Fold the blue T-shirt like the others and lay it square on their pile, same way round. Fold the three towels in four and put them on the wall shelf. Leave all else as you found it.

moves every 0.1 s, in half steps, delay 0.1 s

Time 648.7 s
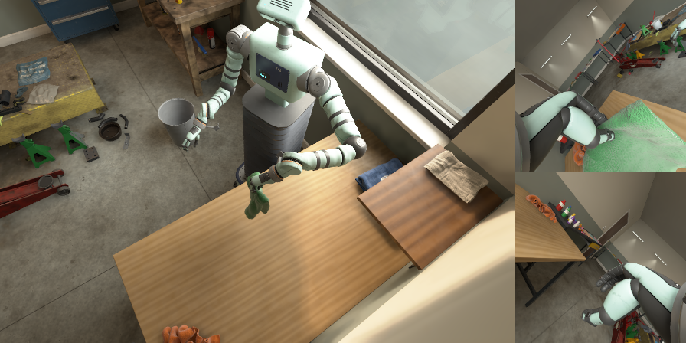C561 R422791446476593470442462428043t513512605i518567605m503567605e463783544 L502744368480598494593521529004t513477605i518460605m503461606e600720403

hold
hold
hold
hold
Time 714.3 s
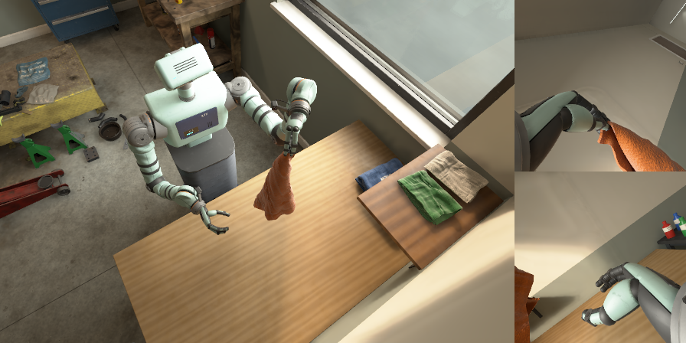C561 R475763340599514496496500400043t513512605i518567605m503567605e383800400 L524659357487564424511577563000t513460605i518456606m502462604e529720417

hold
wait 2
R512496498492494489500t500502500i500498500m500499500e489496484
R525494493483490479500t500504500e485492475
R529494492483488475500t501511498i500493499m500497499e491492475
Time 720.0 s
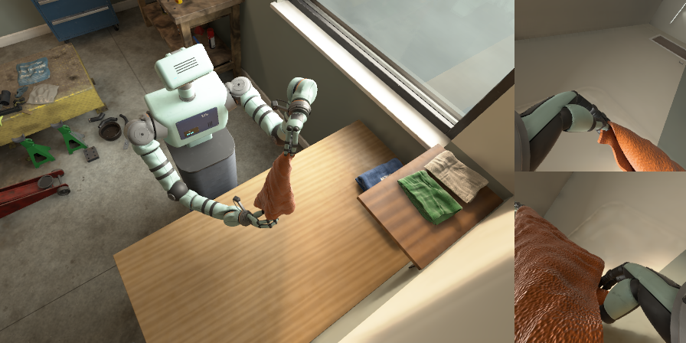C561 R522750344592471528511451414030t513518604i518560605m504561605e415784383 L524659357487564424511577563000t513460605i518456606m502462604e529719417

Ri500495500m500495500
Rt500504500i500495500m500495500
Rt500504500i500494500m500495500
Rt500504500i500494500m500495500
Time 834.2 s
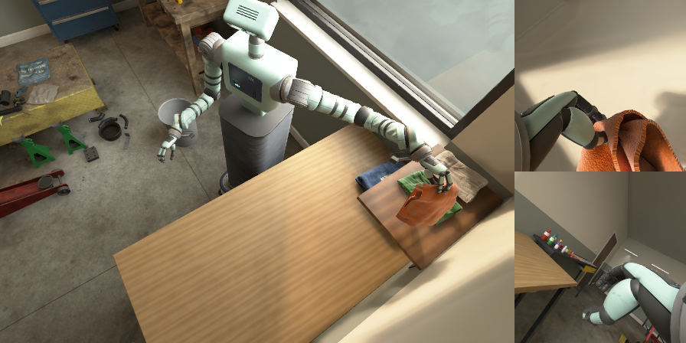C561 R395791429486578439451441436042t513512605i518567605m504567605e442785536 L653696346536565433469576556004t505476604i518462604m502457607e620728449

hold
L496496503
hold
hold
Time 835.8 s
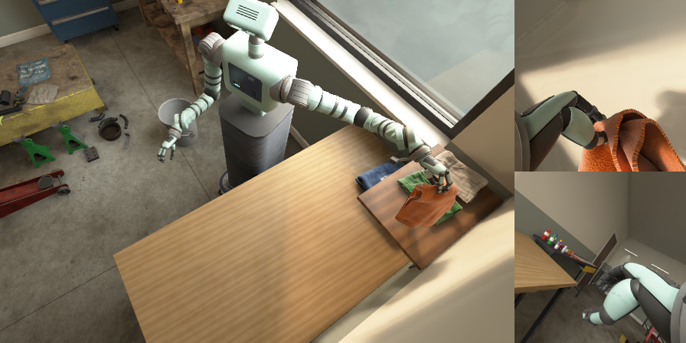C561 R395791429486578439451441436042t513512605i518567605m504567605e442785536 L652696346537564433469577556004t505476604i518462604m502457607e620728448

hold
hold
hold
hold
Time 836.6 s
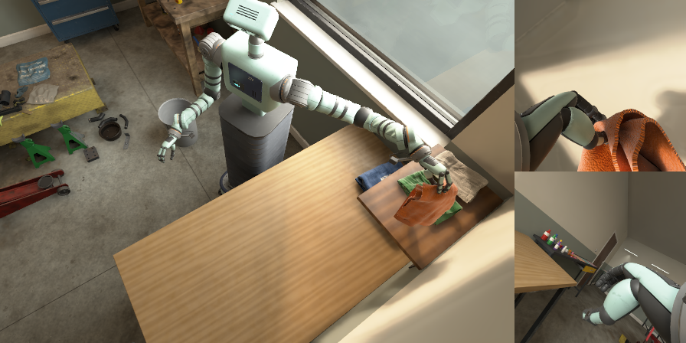C561 R395791429486578439451441436042t513512605i518567605m504567605e442785536 L652696346537564433469577556004t505476604i518462604m502457607e620728448

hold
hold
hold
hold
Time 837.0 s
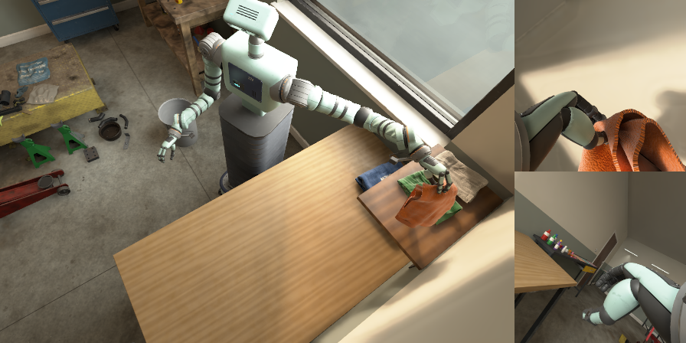C561 R395791429486578439451441436042t513512605i518567605m504567605e442785536 L652696346537564433469577556004t505476604i518462604m502457607e620728448

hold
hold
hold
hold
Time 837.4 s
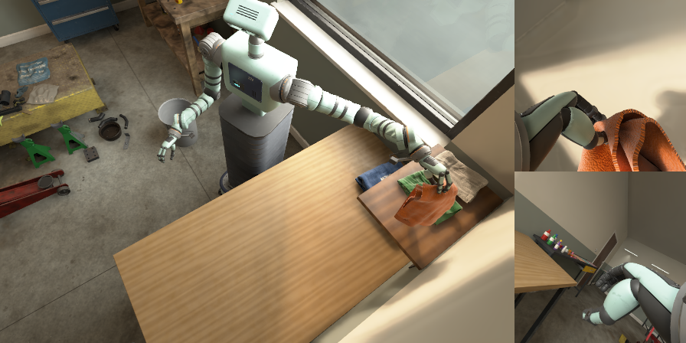C561 R395791429486578439451441436042t513512605i518567605m504567605e442785536 L652696346537564433469577556004t505476604i518462604m502457607e620728448

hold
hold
L509500482
L521504465500498500500
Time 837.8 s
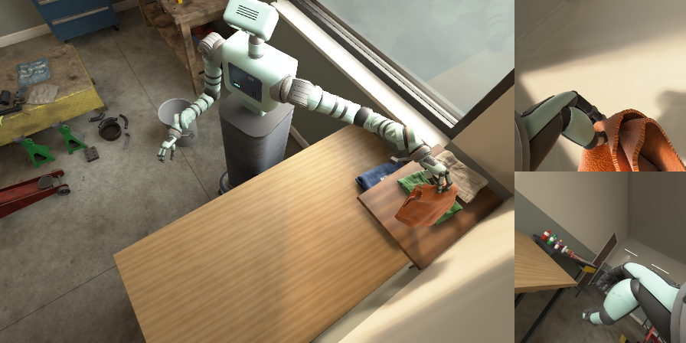C561 R395791429486578439451441436042t513512605i518567605m504567605e442785536 L652696346537564433469577556004t505476604i518462604m502457607e620728448

L524506458
L524504456500496500500
L524504458
L524506458498496498500
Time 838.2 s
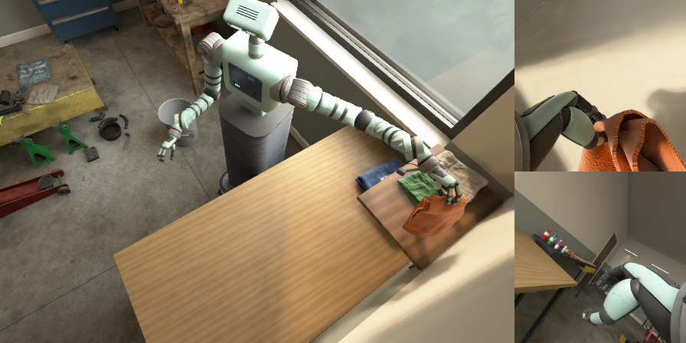C561 R395791429486578439451441436042t513512605i518567605m504567605e442785536 L659698336539565434467576556004t505476604i518462604m502457607e619725441

L524504460498496498500
L523504463500496500500
L518508470
L513512475
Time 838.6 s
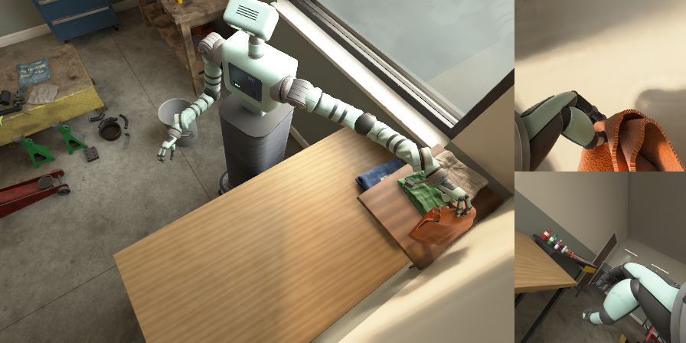C561 R395791429486578439451441436042t513512605i518567605m504567605e442785536 L664701327540564435466576555004t504476604i518462604m502457607e616720432

L512514481
L509516486
L502516498
L494514509
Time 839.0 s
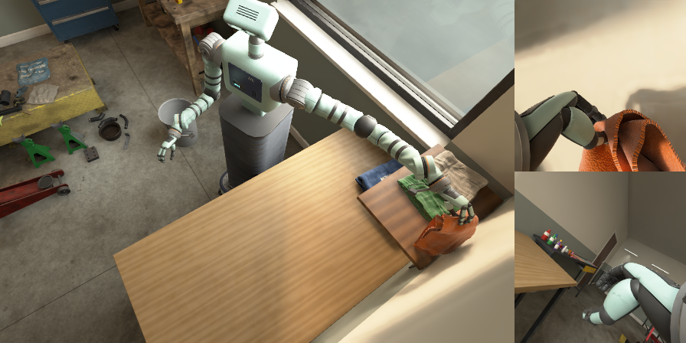C561 R395791429486578439451441436042t513512605i518567605m504567605e442785536 L667704323540564435466577555004t504476604i518462604m502457607e615718428

L489514517
L486514519
L486512519t511468488
L486514521
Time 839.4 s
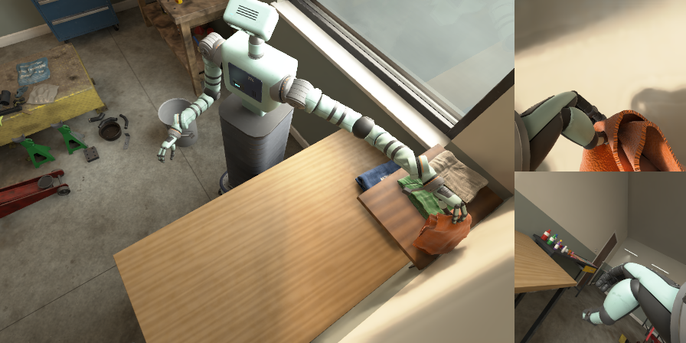C561 R395791429486578439451441436042t513512605i518567605m504567605e442785536 L665709326541564435466577555004t504476604i518462604m502457607e615724431

L486514521
L486514521
L484516522498500498500
L483516524
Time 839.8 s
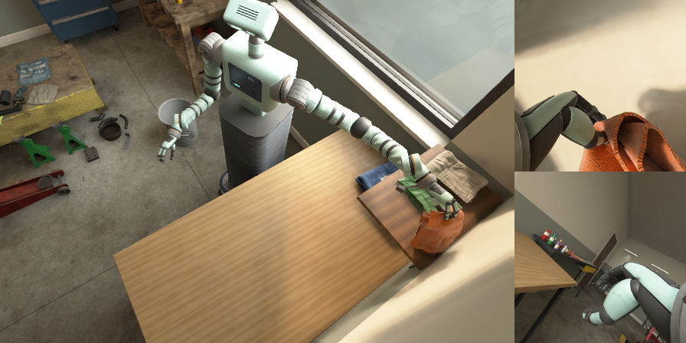C561 R395791429486578439451441436042t513512605i518567605m504567605e442785536 L662713330541564435466577554004t504476604i518462604m502457607e615730435

L483516526498500498500
L483516526e497528527
L483516524496500499500e495528526
L482514522
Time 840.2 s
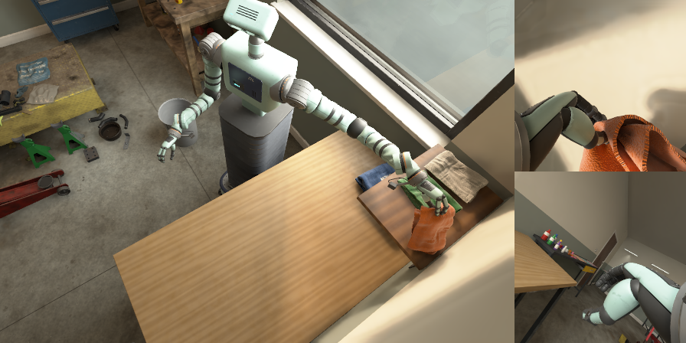C561 R395791429486578439451441436042t513512605i518567605m504567605e442785536 L659717335542562434467578553004t504476604i518462604m502457607e615737441

L489508515
hold
hold
hold
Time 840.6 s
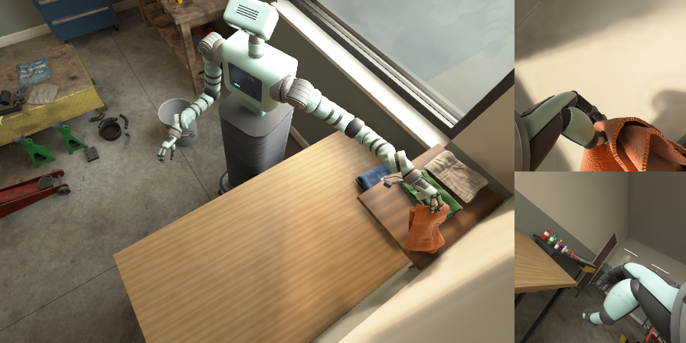C561 R395791429486578439451441436042t513512605i518567605m504567605e442784536 L657719338542562433467579552004t504476604i518462604m502457607e614741444

hold
hold
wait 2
L490508512500500498500
L483518524498500498500
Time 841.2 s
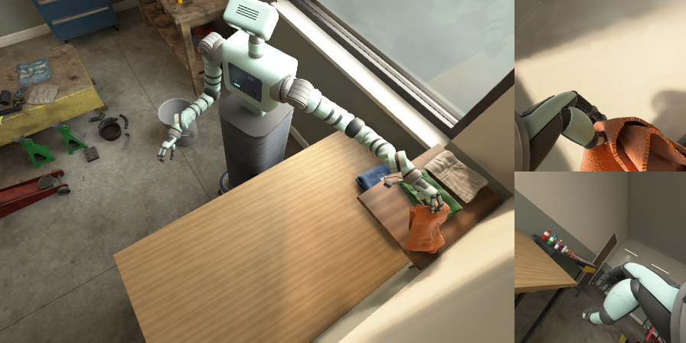C561 R395791429486578439451441436042t513512605i518567605m504567605e442784536 L657720338542562433467579552004t504476604i518462604m502457607e614741444

L481522528
L481522526498500498500
L481522526
L481522526498502498500
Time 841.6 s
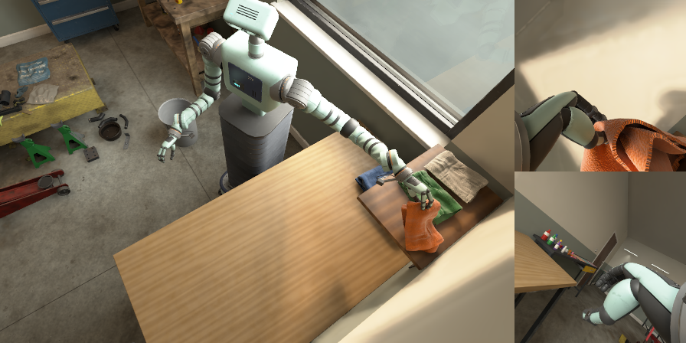C561 R395791429486578439451441436042t513512605i518567605m504567605e442784536 L653725344543560432468580551004t504476604i518462604m502457607e611748449

L481524526
L481524526
L483522526498500498500
L483522524
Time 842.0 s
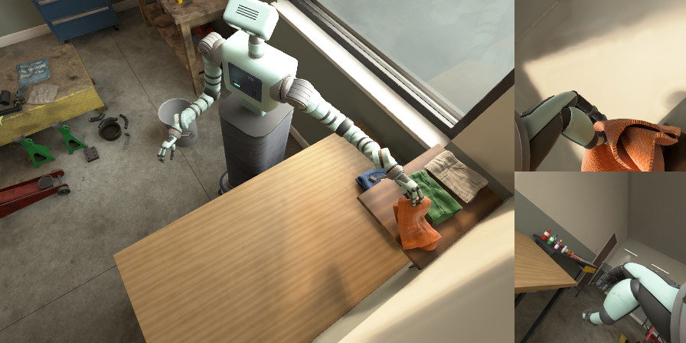C561 R395791429486578439451441436042t513512605i518567605m504567605e442784536 L650731349543559432469581550004t504476604i518462604m502457607e608754455

L481524524498500498500
L483526524
L483526524498500498500
L483524524
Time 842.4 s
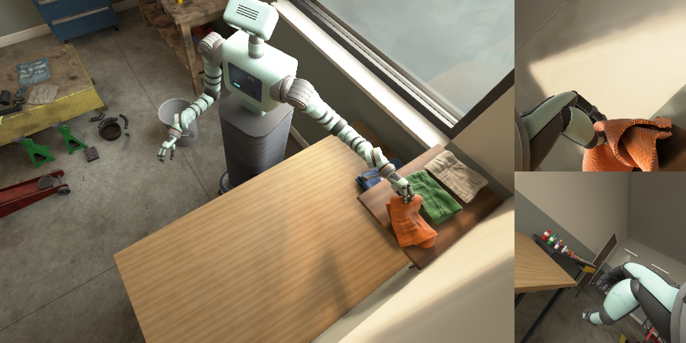C561 R395791429486578439451441436042t513512605i518567605m504567605e442784536 L647737354543558431469581549004t504476604i518462604m502457607e603760460

L483524526
L483524526498500498500
L483526524
L482526522498500498500
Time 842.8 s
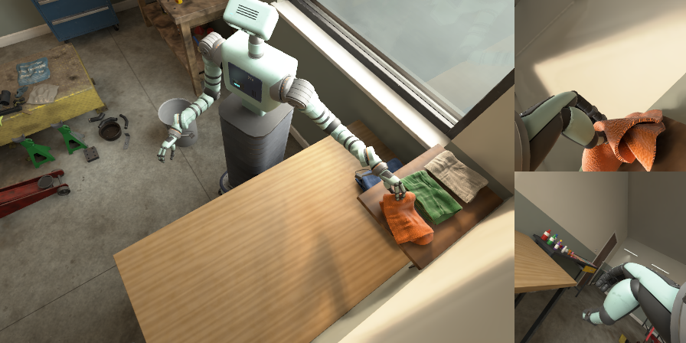C561 R395791429486578439451441436042t513512605i518567605m504567605e442784536 L643744360544556430470583548004t504476604i518461604m502457607e597766466

L484522522
L488516519498502498500
L489514517
L487516517498500498500
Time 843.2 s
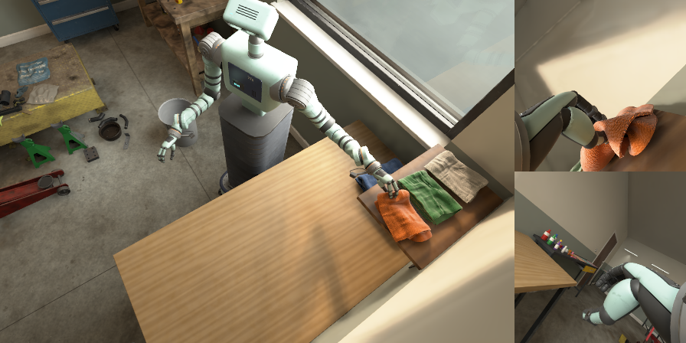C561 R395791429486578439451441436042t513512605i518567605m504567605e442784536 L640749364544555429471584547004t504475604i518461604m502457608e592769471

L487516517
L487516517498500498500
L487516517
L489514515498500498500
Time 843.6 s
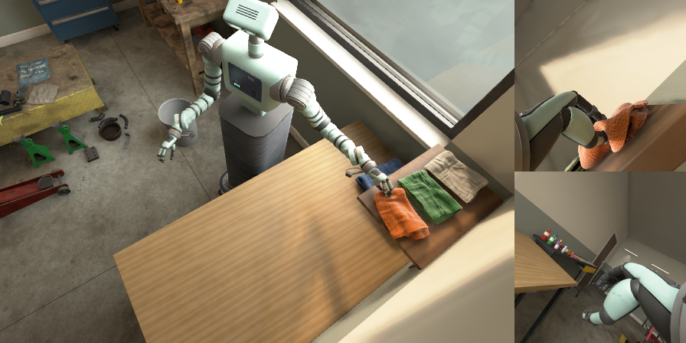C561 R395791429486578439451441436042t513512605i518567605m504567605e442784536 L638753368545554428472584545004t504475604i518461604m502457608e587772474

L494508509
hold
hold
hold
L505490493505500503500
